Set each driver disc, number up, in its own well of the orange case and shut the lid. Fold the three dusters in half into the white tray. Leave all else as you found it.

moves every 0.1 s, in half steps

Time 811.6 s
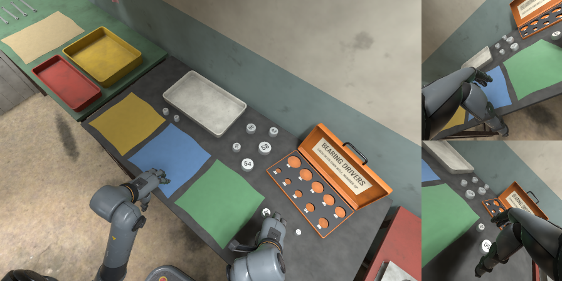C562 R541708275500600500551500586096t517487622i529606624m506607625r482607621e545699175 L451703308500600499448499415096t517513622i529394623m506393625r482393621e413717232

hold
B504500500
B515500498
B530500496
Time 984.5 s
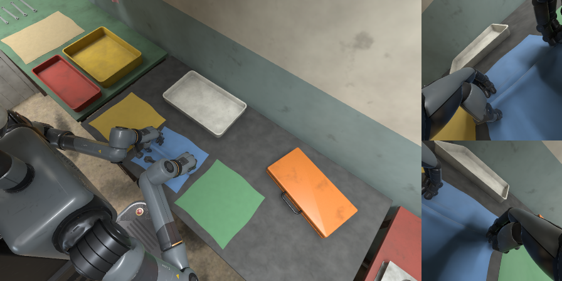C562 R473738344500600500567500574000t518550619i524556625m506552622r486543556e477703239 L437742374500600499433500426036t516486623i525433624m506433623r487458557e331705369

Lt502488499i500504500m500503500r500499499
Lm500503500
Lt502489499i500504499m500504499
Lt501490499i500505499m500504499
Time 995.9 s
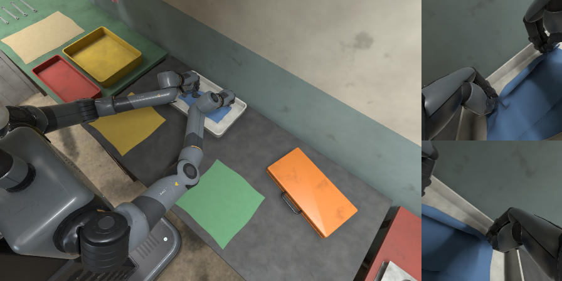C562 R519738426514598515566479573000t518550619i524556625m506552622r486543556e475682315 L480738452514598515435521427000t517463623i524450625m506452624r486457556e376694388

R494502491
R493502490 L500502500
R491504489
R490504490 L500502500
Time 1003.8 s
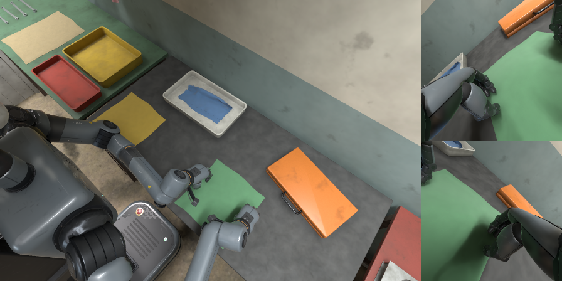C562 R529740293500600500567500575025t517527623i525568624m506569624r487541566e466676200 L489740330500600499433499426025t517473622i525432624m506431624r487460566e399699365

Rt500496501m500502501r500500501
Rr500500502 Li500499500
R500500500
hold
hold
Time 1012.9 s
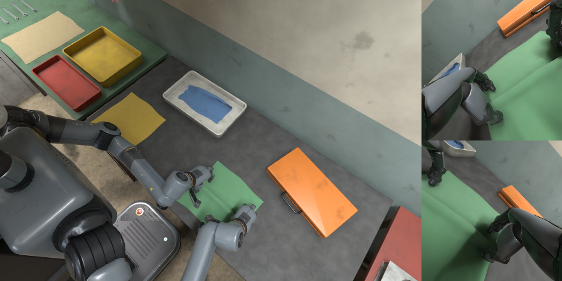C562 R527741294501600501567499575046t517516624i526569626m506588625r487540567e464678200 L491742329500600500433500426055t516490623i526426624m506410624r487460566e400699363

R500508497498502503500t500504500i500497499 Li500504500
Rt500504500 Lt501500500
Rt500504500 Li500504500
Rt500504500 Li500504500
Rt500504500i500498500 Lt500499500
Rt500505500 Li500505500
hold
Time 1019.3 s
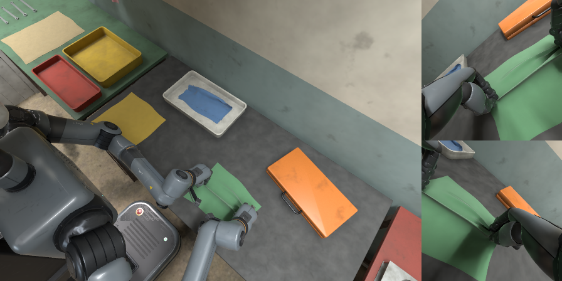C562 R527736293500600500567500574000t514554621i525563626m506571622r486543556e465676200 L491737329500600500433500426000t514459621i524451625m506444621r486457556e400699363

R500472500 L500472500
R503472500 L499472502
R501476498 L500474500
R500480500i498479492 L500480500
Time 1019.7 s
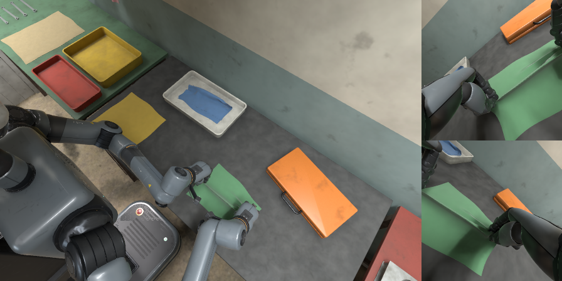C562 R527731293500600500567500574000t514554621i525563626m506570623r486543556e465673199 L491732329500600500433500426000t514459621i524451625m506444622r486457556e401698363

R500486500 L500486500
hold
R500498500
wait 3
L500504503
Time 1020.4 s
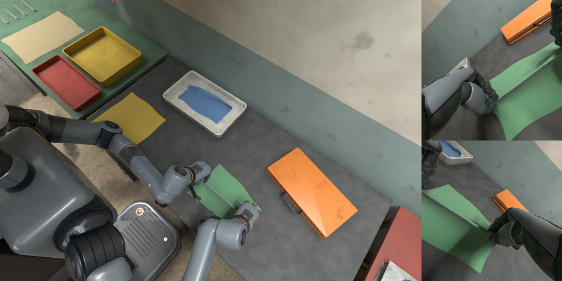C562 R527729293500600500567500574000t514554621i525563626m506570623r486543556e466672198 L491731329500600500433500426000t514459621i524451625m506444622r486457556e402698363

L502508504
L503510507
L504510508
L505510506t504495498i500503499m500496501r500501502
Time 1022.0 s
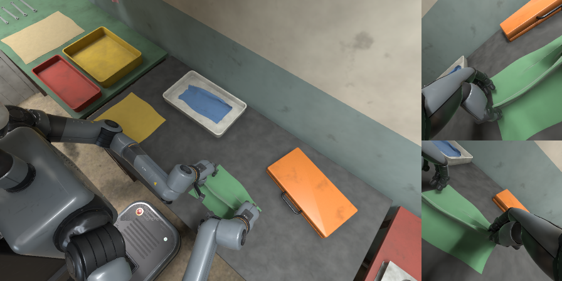C562 R527729293500600500567500574000t514554621i525563626m506570622r486543556e466672198 L494738333500600500433500426046t517485623i526422625m506422625r487459567e401697364

L502506501
L502506501
L502506501
hold
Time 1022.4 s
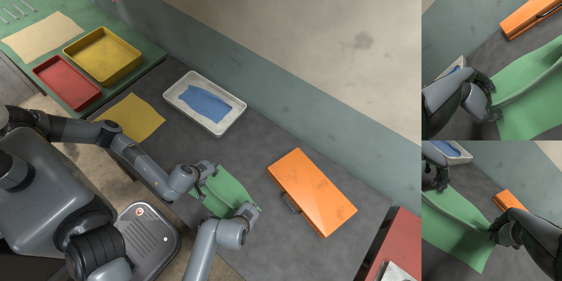C562 R527729293500600500567500574000t514554621i525563626m506570622r486543556e466672198 L495739333500600500433500426046t517485623i526422625m506422625r487459567e401698364

hold
hold
L498502499503500500500
L497504498506500495500
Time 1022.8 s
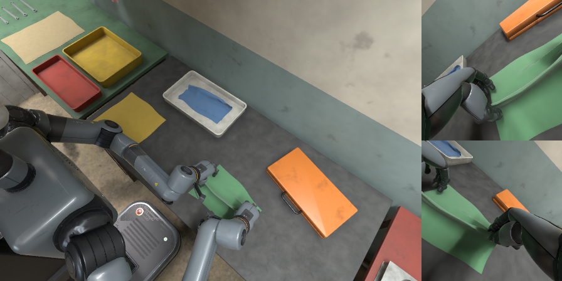C562 R527729293500600500567500574000t514554621i525563626m506570622r486543556e466672198 L495740333501600501433501426046t517485623i526422625m506422625r487459567e401698364

L497504498509500491500
L497506498509500491500
L497506498506500495500
L498504499
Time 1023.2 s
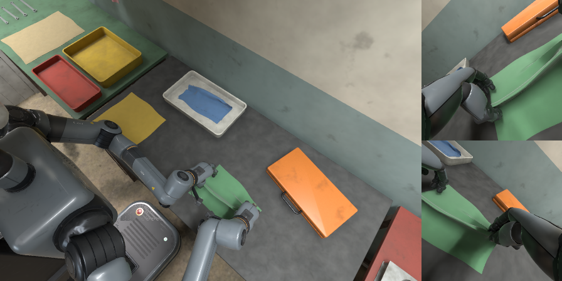C562 R527729293500600500567500574000t514554621i525563626m506570622r486543556e466672198 L494741333506600506433509426046t517485623i526422625m506422625r487459567e400698364

L500504500
hold
L500502500
hold
L498502499
L496504495
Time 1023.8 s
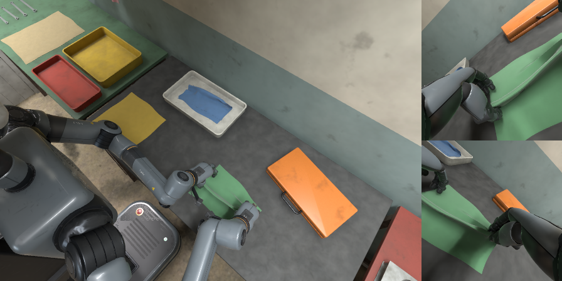C562 R527729293500600500567500574000t514554621i525563626m506570622r486543556e466672198 L494741333506600506433508426046t517484623i526422625m506422625r487459567e400698364

L493502493
L491502491
L490502490t500503501
L489504487
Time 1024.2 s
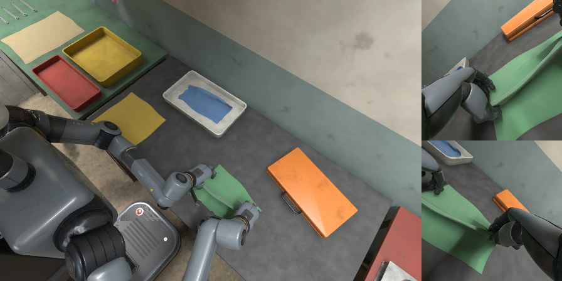C562 R527729293500600500567500574000t514554621i525563626m506570622r486543556e466672198 L493741331506600506433509426043t517482623i526422625m506422625r487459567e400699363

L489504487
L488504486t500507501
L488504486t500508501
L489504487t500509500
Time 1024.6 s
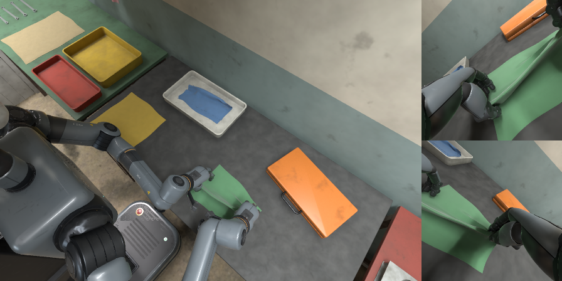C562 R527729293500600500567500574000t514554621i525563626m506570622r486543556e466672198 L491741329506600506433509426041t517480624i526422625m506422625r487459567e399700362

L490504490t500510500
L491504491t500510500
Lt499509500
Lt499509500
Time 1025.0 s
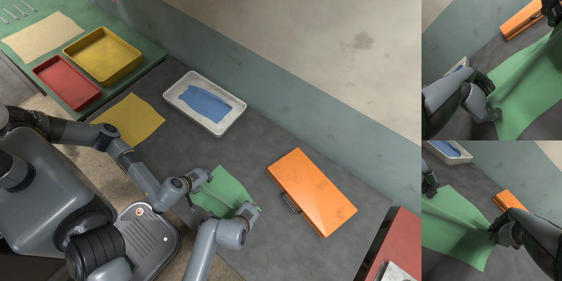C562 R527729293500600500567500574000t514554621i525563626m506570622r486543556e466672198 L489741327506600506433509426045t517484623i526422625m506422625r487459567e398701362

hold
hold
hold
L501498498499500502500t499509500i500498500m500497500
L504496498496500505500t499510500
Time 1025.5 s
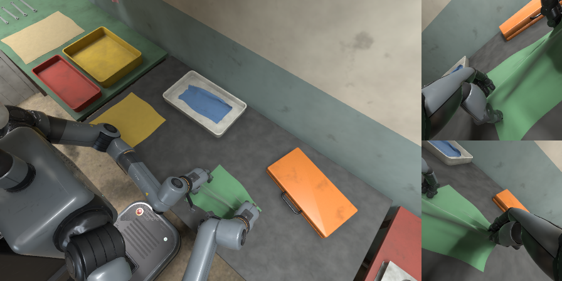C562 R527729293500600500567500574000t514554621i525563626m506570622r486543556e466672198 L489741327505600505433507426053t516491623i526421625m506421625r487459567e399701362

L510494500495500506500t500506500i500498500m500498500
L515494503493500507500t501497500e515486506
L516496505491500506500t501493500e519480511
L514498505491500506500e516482509
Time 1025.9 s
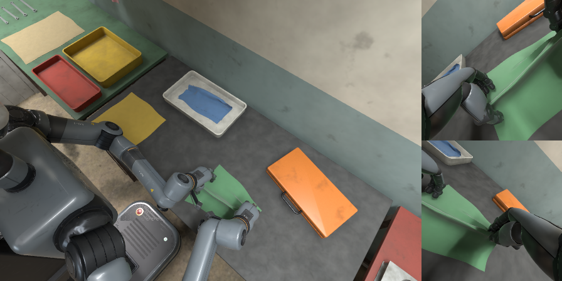C562 R527729293500600500567500574000t514554621i525563626m506570622r486543556e466672198 L492740327500600500433500426053t517490623i527420625m506419625r487459567e402698362

L510502503494500505500e514486508
L506504502496500505500e511488508
L503502502498500503500
hold
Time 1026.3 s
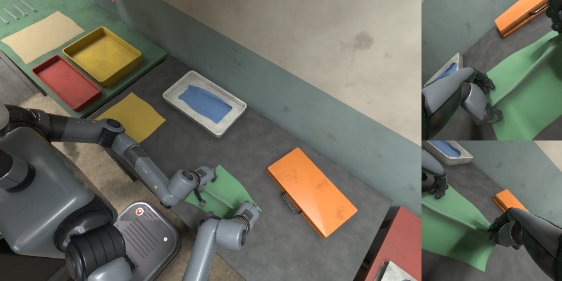C562 R527729293500600500567500574000t514554621i525563626m506570622r486543556e466672198 L494741328496600497433495426051t517487623i527420625m506419625r487459567e404695364

hold
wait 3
L500502500498500499500
L500504500
L500504500
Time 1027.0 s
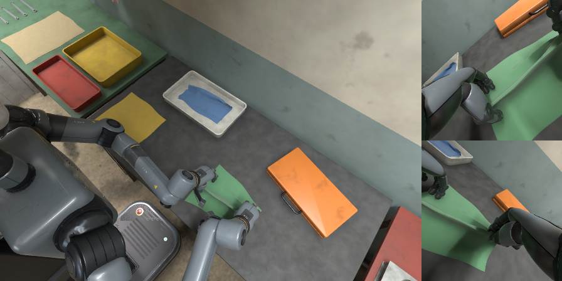C562 R527729293500600500567500574000t514554621i525563626m506570622r486543556e466672198 L494741328497600496433495426051t517487623i527420625m506419625r487459567e404696364

L498506499
L498506499
hold
hold
L498506499t500495500i500505500m500505500
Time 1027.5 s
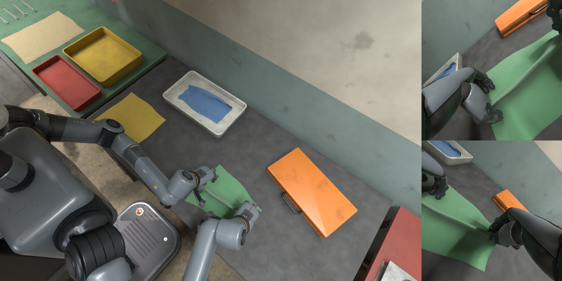C562 R527729293500600500567500574000t514554621i525563626m506570622r486543556e466672198 L494742328497600497433496426051t517487623i527420625m506419624r487459567e404696364

L497506498
L495504496
L495504494t500496500i500505500m500500501
L493506493i500505500m500499500
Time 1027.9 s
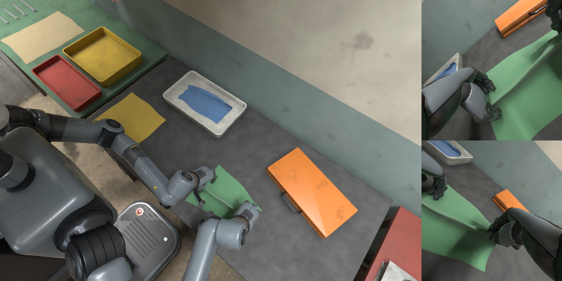C562 R527729293500600500567500574000t514554621i525563626m506570622r486543556e466672198 L493742327498600497433496426044t517483623i526425625m506420625r487459567e404696364

L493506493t500497500i500505500
L495504494t500497500i500505500
L495504494t500497500i500505500m500501500
L495504494t500497500i500505500m500501500
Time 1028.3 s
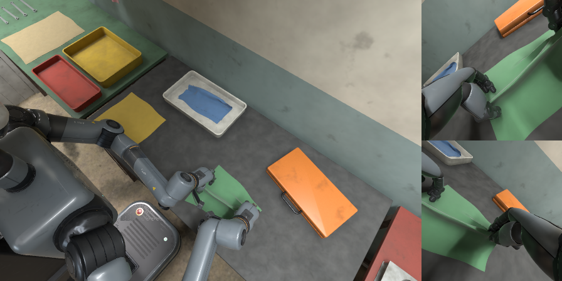C562 R527729293500600500567500574000t514554621i525563626m506570622r486543556e466672198 L492742326497600497433496426039t517479623i526431625m506416624r487459567e403696363

L493504493t500497500i500505500m500501500
L493506493500500500500t500497500i500505500m500501500
L493506493t500497500i500505500m500501500
L493504493t500497500i500505500m500501500
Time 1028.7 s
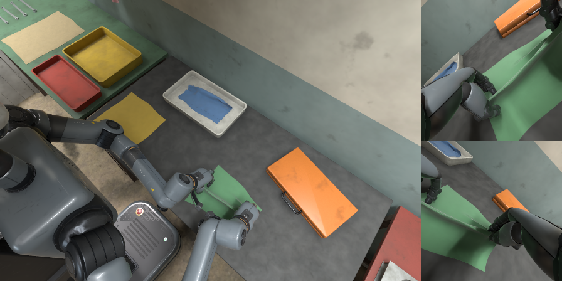C562 R527729293500600500567500574000t514554621i525563626m506570622r486543556e466672198 L492742325498600498433497426034t517476623i525437625m506413624r487459567e403697363

L495504494t500497500i500505500m500501500
L494504495t500497500i500505500m500501500
L494504495t500497500i499505500m500500501
L495504494t500497500i499505500
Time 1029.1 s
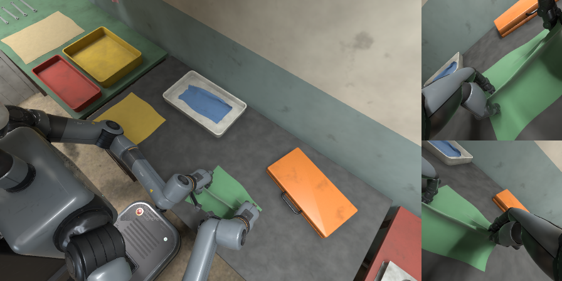C562 R527729293500600500567500574000t514554621i525563626m506570622r486543556e466672198 L491742324498600497433497426030t517473623i524443625m506410624r487459567e403697363

L495504496500500500500i499506500m500501500
L497506498t499497500i499506500m500501500
Li499506499m500500499
L497504498t500497500i499506498m500501500
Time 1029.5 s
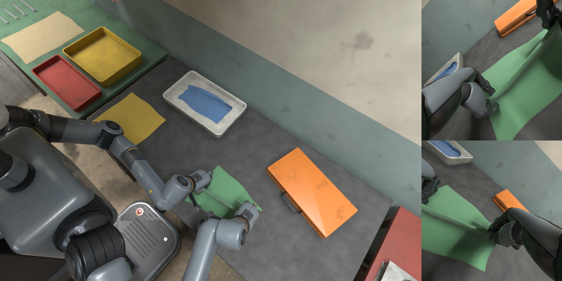C562 R527729293500600500567500574000t514554621i525563626m506570622r486543556e466672198 L490742324499600498433498426024t517469623i524449625m506408624r487459567e402697363

Lt500497500i500504499m500500501
Lt500497500
Lt500497500
Lt500496500
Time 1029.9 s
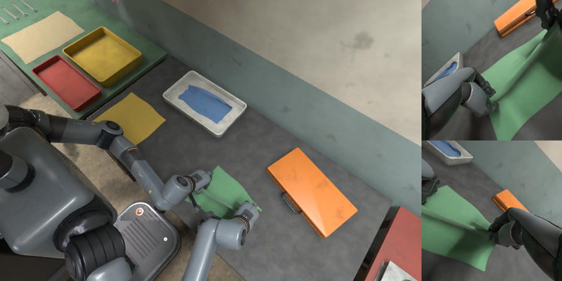C562 R527729293500600500567500574000t514554621i525563626m506570622r486543556e466672198 L490742324499600498433498426022t517467624i524451625m506407625r487459567e402697363

Lt500496500
Lt500495500
Lt500494499
Lt500494499
Lt500497499i500502500m500500499
Lt501489497i499507498m500505500r500500499
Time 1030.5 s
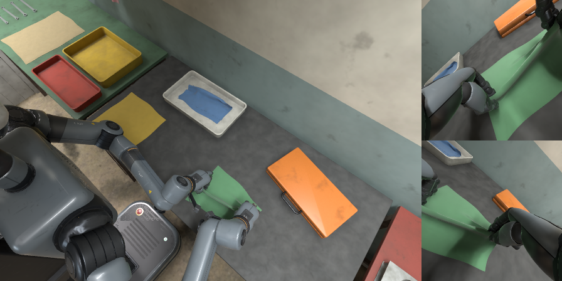C562 R527729293500600500567500574000t514554621i525563626m506570622r486543556e466672198 L490742324499600498433497426020t516465624i524450625m506407624r487459567e402697363

Lt503478491i499512495m500511499r500500497
Lt505467485i499518492m500517499
Lt505467484i498520491m500517498r500500497
Lt506469484i498521490m500512498r500500497
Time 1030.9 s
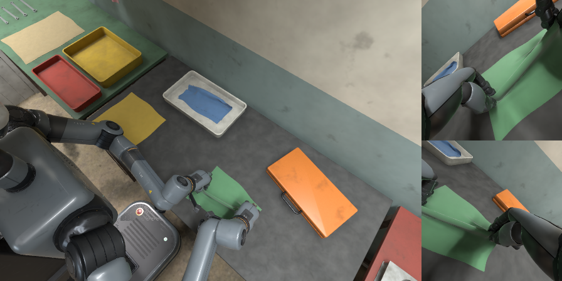C562 R527729293500600500567500574000t514554621i525563626m506570622r486543556e466672198 L490742324498600498433497426006t513458622i524449625m506423623r487459564e402697363

Lt507469485m500506499r500500497
Lr500500497
L500504500m500502500r500500497
Lt509471486m500502500
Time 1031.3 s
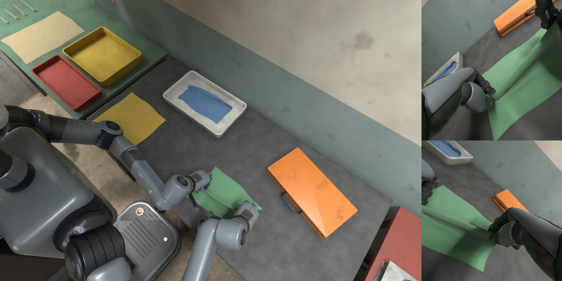C562 R527729293500600500567500574000t514554621i525563626m506570622r486543556e466672198 L490742324498600497433497426002t512455622i524447626m506427622r487459560e402697363

Lr500499497
Lm500502500
Lt509471485
Lt509470485m500502500r500499499
Lm500502499
L500504503r500499499
R501498498 L500500503m500502499
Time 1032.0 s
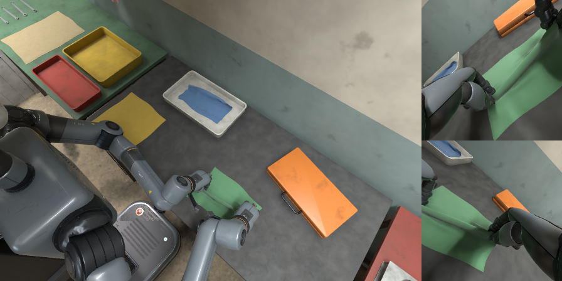C562 R527729293500600500567500574000t514554621i525563626m506570622r486543556e466672198 L490742323498600497433497426000t512454622i524446626m506430622r486458557e402697363

R501494498 L500496503
R500488500 L499488504503500500500
R500482500 L499478504t509471484
R501476498 L499468504501500498500
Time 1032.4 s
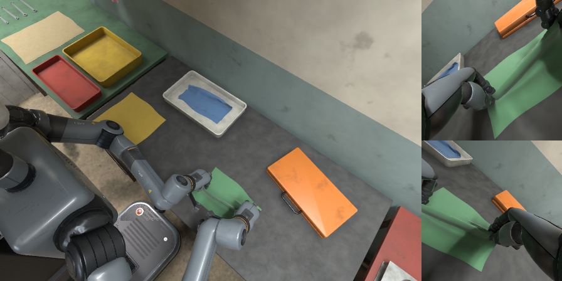C562 R527727293500600500567500574000t514554621i525563626m506570622r486543556e466671198 L490739324499600498433498426000t512453622i524445626m506431621r486457556e403697363

R501474498501500498500 L499462504501500498500
R499472502 L499462504503500500500
R499472504501500498500 L498464506503500500500t509471485
R500472507501500498500 L500464507504500498500
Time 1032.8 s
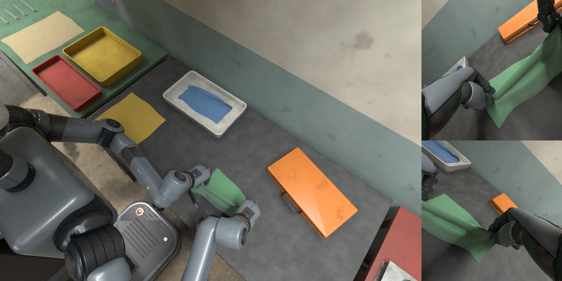C562 R527721294501600501567499574000t514554621i525563626m506570622r486543556e466670197 L490731325500600500433499426000t511451621i524446626m506431621r486457556e404696364

R499472509502500497500 L500462510i498524489
R497474510 L500462510501500498500t510474486e507488510
R499476512501500498500 L500464510501500498500e506486512
R498476516503500500500 L499466512503500500500
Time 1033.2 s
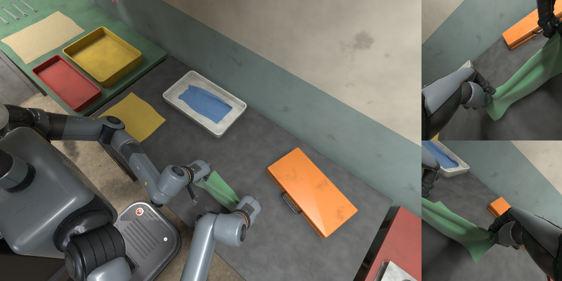C562 R527715296502600502567497575000t514554621i525563626m506570622r486543556e467669198 L490723327501600501433502426000t510448620i524447626m506430622r486457556e405693366

R495478516503500500500 L499464514503500500500
R494480518502500497500 L499466519502500497500t511476487
R496480519 L496468519
R495482521501500498500 L495470524501500498500
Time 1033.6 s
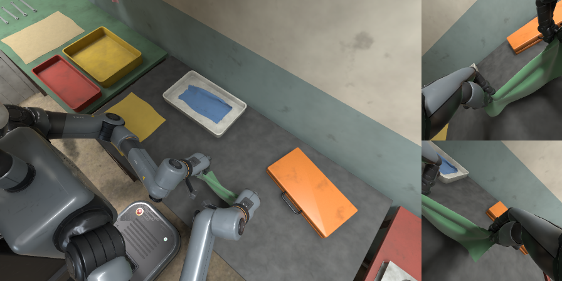C562 R526711300504600504567495574000t514554621i525563626m506570622r486543556e469669199 L490715331503600503433504426000t509448620i524447626m506430622r486457556e405692368

R494482523503500500500 L496474526504500498500
R495482524504500498500 L494476528
R496484522 L494476528502500497500
R495484521501500498500 L493478530e493488527
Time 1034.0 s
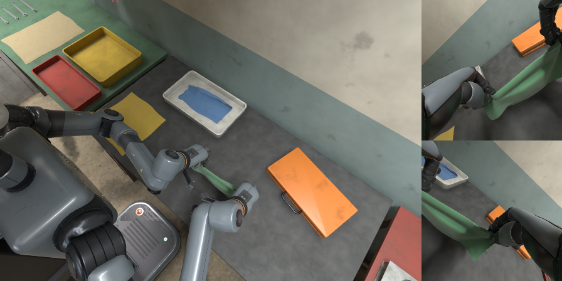C562 R525707305505600505566493574000t514554621i525563626m506570622r486543556e472669201 L489710337504600505433507426000t509448620i524447626m506430622r486457556e404691372

R495484521501500498500 L493478530504500498500e497480532
R497486518 L494482528e498478530
R499490512501500498500 L496486519e498480526
R500494507 L496490512e499484519
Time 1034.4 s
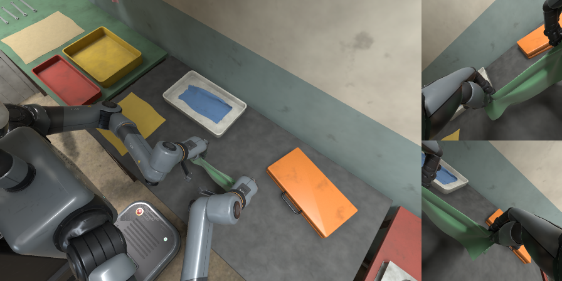C562 R524704309506600506566492574000t514554621i525563626m506570622r486543556e476669203 L488706343506600506433508426000t509448620i524447626m506430622r486457556e403686378

R500496503 L497494508e499486514
hold
hold
R501500498
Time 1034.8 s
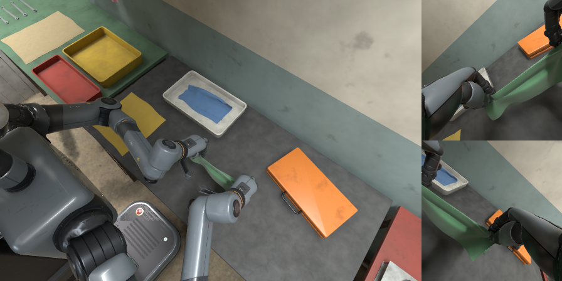C562 R524704310506600506566491574000t514554621i525563626m506570622r486543556e476669203 L488705343505600506433508426000t509448620i524447626m506430622r486457556e403685380

hold
hold
hold
hold
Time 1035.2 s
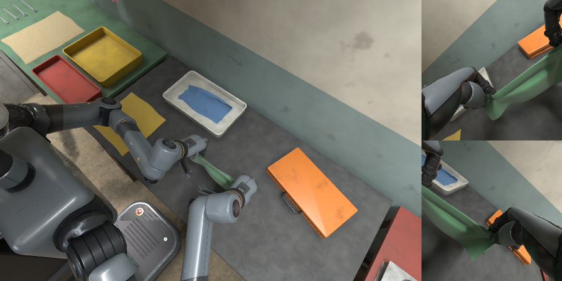C562 R524704310506600506566491574000t514554621i525563626m506570622r486543556e476669203 L488705343505600506433508426000t509448620i524447626m506430622r486457556e403685380

hold
hold
Re496510502
Re486544512
